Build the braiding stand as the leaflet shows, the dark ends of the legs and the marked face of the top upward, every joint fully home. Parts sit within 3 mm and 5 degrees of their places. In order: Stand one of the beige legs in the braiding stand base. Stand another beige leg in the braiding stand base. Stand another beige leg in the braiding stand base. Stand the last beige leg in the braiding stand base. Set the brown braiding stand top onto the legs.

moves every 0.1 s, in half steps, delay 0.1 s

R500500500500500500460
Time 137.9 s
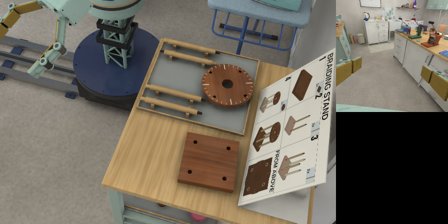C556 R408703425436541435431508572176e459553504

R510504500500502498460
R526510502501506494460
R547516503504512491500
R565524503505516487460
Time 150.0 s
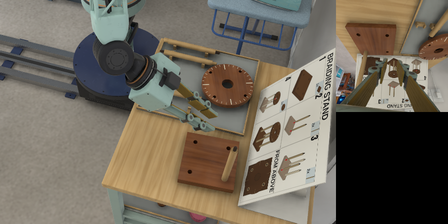C556 R537740406570571492524487596031e468581476

R503498593515494540500
R505500595515492542500
R506502600515492542500
R505502602513494542500
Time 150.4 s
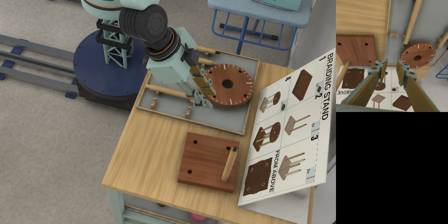C556 R537740428546589503525484595031e482567492

R504502606510494543500
R505504610510494543500
R505506612509494543500
R505506612507494543500
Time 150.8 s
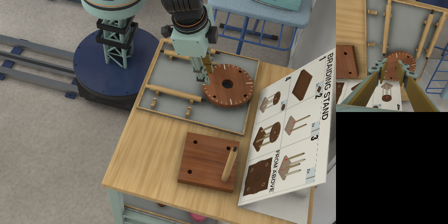C556 R538740448523597509527485595031e492561502

R505506614505494542500
R505510614503496542500
R505510612501498541500
R505510612499498539500
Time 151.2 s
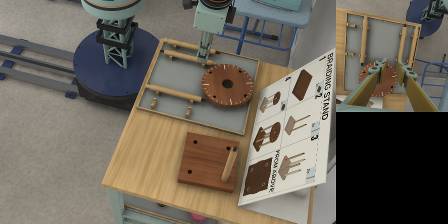C556 R539742472495599511528491596031e508558515

R504516606496498536500
R497530575499500524500
R493540541501500513500
R491530514503500505500
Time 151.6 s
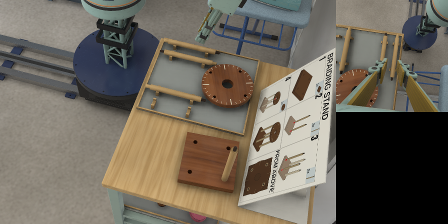C556 R539745493473596507528501596031e524560525

hold
hold
hold
R496512501
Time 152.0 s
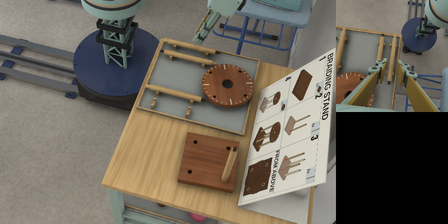C556 R538749494471595508528500596031e527562524

R491526502
R489540504
R487546505
R487544503
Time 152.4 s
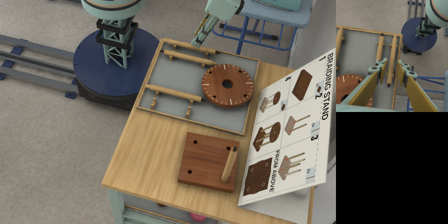C556 R536754495471595509528500596031e528565521

R487538503
R491528504
R493518503
R498508501
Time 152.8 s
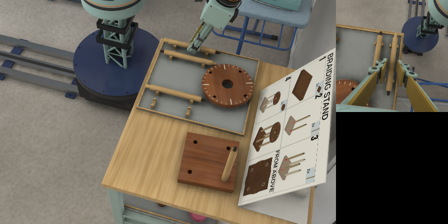C556 R534762496471595509528500596031e531571516

hold
R500500500
R500500500500500500468
hold
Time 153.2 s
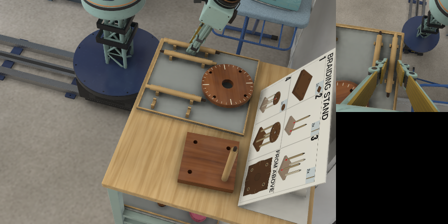C556 R533764496471595509528500596031e532571516

hold
hold
hold
hold
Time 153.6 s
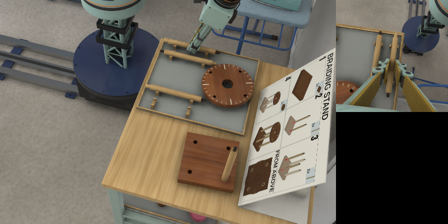C556 R534764496471595509528500596016e532571516

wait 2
R500482500
R500460498
R502432492500500498500
R503420480501500494500
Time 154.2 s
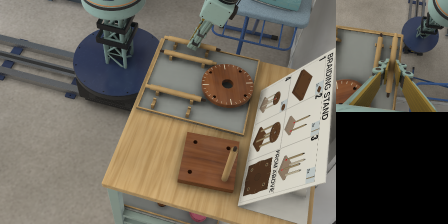C556 R534756495472596508528500596016e527565520

R506432446504502482500
R514456411505502470500
R516472393507504463500
R516474393501506459500
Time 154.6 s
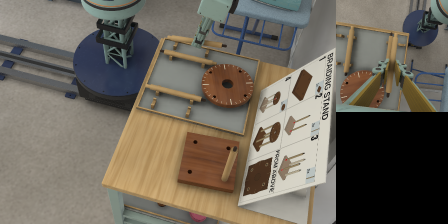C556 R536745482486598511528494596016e516558520

R516476395495506458500
R515478399491506459500
R513480407491506461500
R512480412491506461500
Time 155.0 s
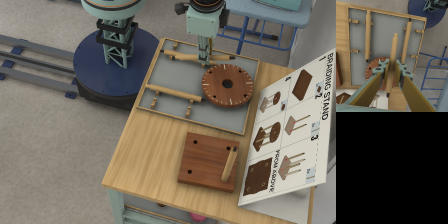C556 R539740461513599509529487595016e500557511

R511484416488506462500
R512486421488508462500
R511486425486508464500
R509488424486506464500
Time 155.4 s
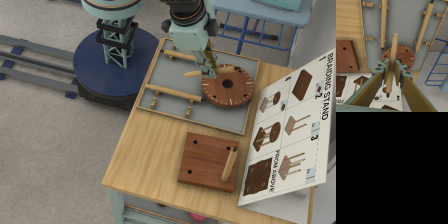C556 R542736442540592501530486594016e486559502

R511488425484506463500
R512490423484506461500
R509488424483506459500
R509490424481506459500
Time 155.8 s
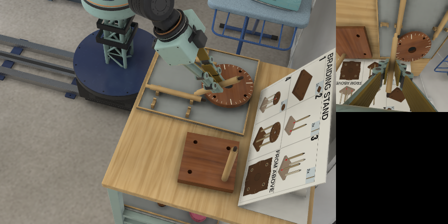C556 R544734429558581492530488595016e480563495

R509492424480506461500
R510494428480506461500
R508494430480506461500
R508494430478504460500
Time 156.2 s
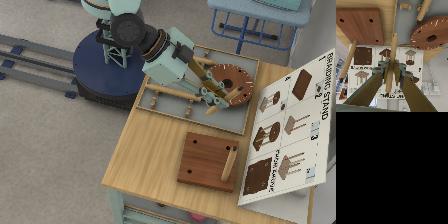C556 R547732414577561481530492595016e473573484

R509498432478504462500
R511504435478504462500
R515514444481504467500
R518526465488504479500
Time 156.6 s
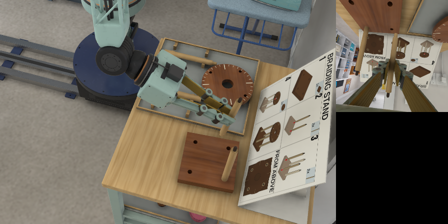C556 R549731400589538473529499596016e468588470

R520532484494502488500
hold
hold
R500500502
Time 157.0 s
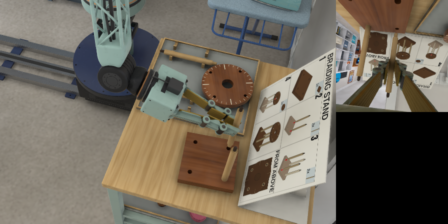C556 R552736396591530471530500595016e469600463

hold
hold
R500508500
R502518500
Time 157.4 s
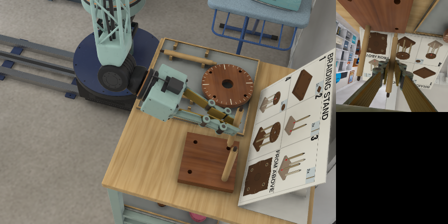C556 R552736397591530471530500595016e469600463

R502518499
R500514500
R500514500
R500518500
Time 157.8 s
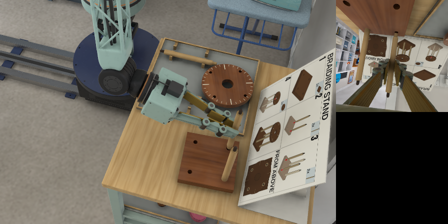C556 R552740396591530471530500595016e470603461

R500520500
R500520500
R500516500
R500512500
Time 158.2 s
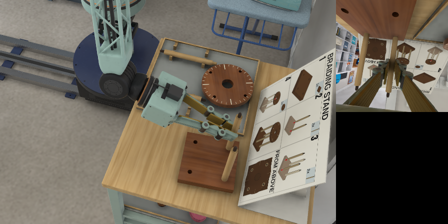C556 R552744396591530471530500595016e470607459

R500508500
hold
hold
R500506500500500500515
hold
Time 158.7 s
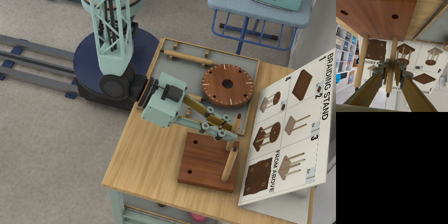C556 R552744396591530471530500595016e470607459

hold
hold
hold
hold
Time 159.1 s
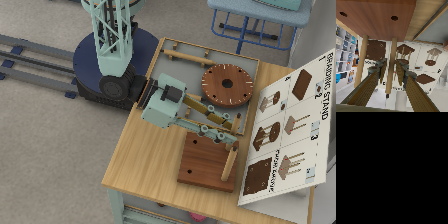C556 R552745396591530471530500595031e470608459

hold
hold
hold
R484494507
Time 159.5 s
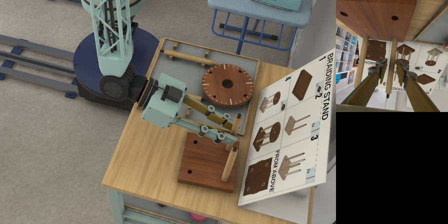C556 R552745396591530471530500595031e470608459

R466488513
R448482521504504499500
R443482526512508494500
R458484531519514490500
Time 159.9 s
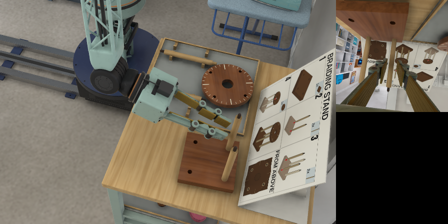C556 R544742400590530469533498594031e465605460

R478492532525518487500
R493498531528520486500
R493498529528520486500
R493498531527520488500
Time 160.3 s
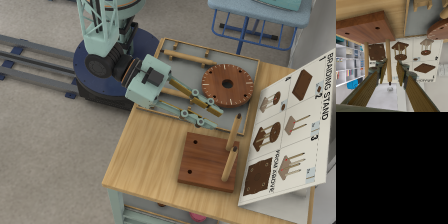C556 R539740407588528461546475585031e463601462

R493496531527520488500
R492496533529520488500
R492500533529520488500
R491500531529520488500
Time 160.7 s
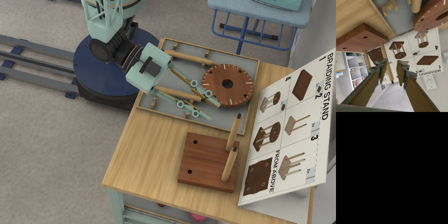C556 R537740413584529454555456572031e465598464

R491498531529520488500
R491496531529520490500
R492498533529520490500
R492502533531520491500
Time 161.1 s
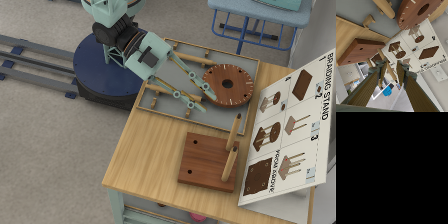C556 R535739420579533448560438551031e468594467

R492500533530520493500
R490498533530520493500
R490500533530520493500
R492500533530520493500
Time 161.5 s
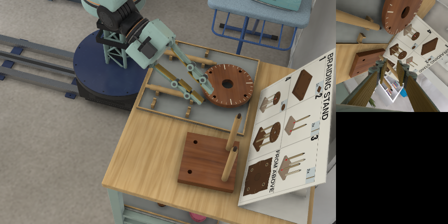C556 R533739427573540444561425526031e472588471

R492500533530518493500
R490502533530520495500
R490502535532520495500
R493498537532520495500
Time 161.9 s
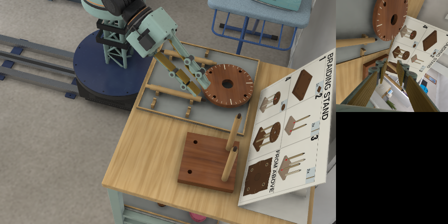C556 R531739435567548444558418500031e475582477

R490500535532520495500
R490502535531520497500
R490502535531520497500
R492502535533520497500
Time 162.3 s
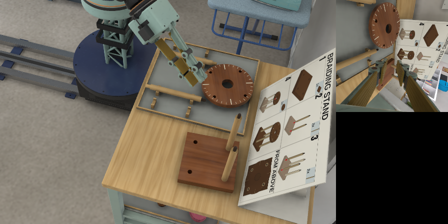C556 R529740442561558446552419472031e478574484

R490502535533520497500
R490502537531520497500
R490502537531520499500
R491502537533520499500
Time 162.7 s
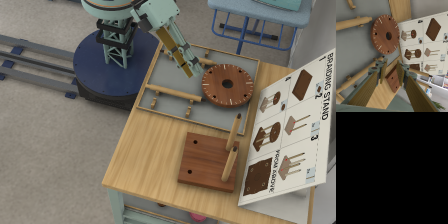C556 R527740450556567451542426447031e479566492

R491502537533520499500
R490504537531522499500
R490504537531522499500
R490504537531522499500
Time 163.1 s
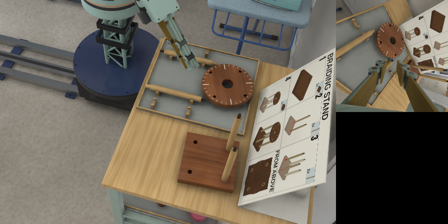C556 R525741458550576459530440426031e480559500

R490504537531522499500
R489504539533522499500
R489504539533522501500
R490504537531522501500
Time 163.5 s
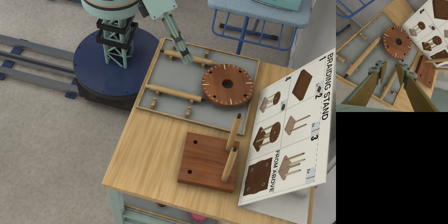C556 R523742466546583469515458410031e480555506

R491506539531522501500
R489506539529524500500
R489506539529524500500
R489506539529524500500
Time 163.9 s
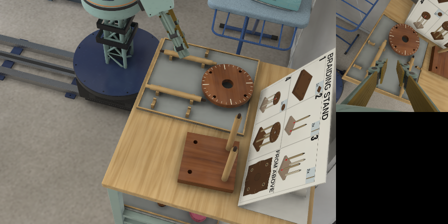C556 R521743474541589479498478402031e480551510

R489508539529524500500
R491508539529526500500
R493514537527524500500
R502528527520518501500
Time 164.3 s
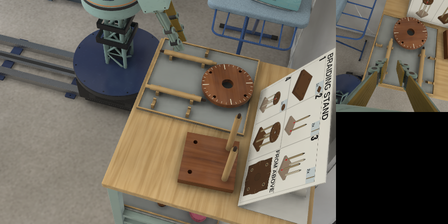C556 R518744483538592490477500403031e479550512

R509538516512510501500
R509528506506504501500
R503510503
hold
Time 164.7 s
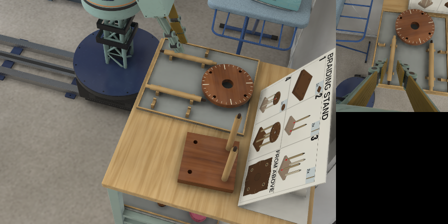C556 R520750485537593494472505404031e482554507

hold
R506512499
R511524498
R517538498
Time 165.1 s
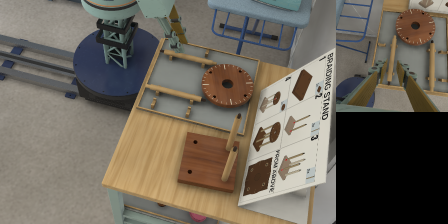C556 R520751485537593494472505404031e483555506

R519542498
R519542496
R515538497
R511528498
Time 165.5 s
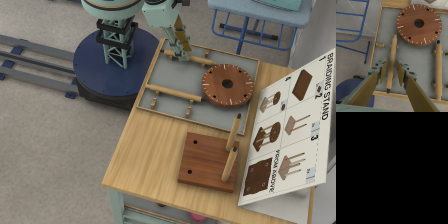C556 R524761485537593494472505404031e490565497

R507518497
hold
hold
R500500500
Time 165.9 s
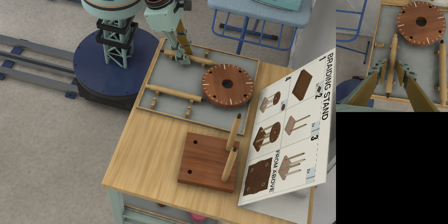C556 R525763484537593494472505404031e492567495

R500500500500500500468
hold
hold
hold
hold
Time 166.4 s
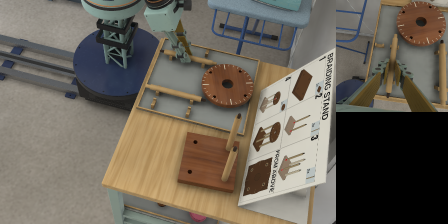C556 R525763484537593494472505404017e492567495

hold
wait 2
R500482500
R500460498
R499434494496496501500
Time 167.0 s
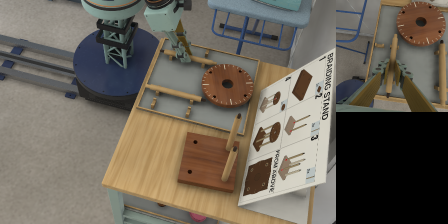C556 R525762484537593494472505404016e491566496

R500424484491490504500
R498444471484482507500
R497472458478476507500
R499492452475474509500
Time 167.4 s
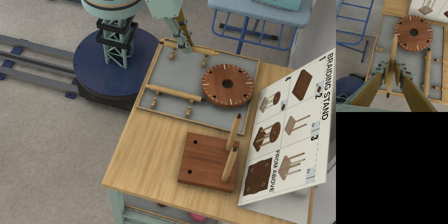C556 R525748480535593489481495402016e487553510

R496492454473474508500
R499490452472474508500
R499490452472474508500
R498490454471474510500
